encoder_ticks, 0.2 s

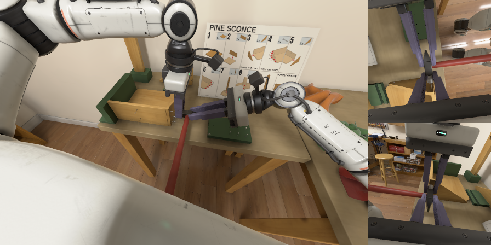R joints 59 29 -61 98 -71 57 -49, 425 92 92, -15 89 -43, 99 16 0, 21. L joints 105 37 -95 108 102 -92 -10, 418 140 92, 0 4 -100, -99 -16 -1, 21. Torso joints 292. Base. Head 20 52. Camera 141 21 414, 58 21 -79, 34 -94 0
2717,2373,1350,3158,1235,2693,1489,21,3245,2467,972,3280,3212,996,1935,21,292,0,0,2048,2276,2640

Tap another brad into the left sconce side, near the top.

2714,2362,1344,3163,1231,2675,1497,0,3245,2473,973,3284,3213,996,1934,0,292,0,0,2048,2275,2640
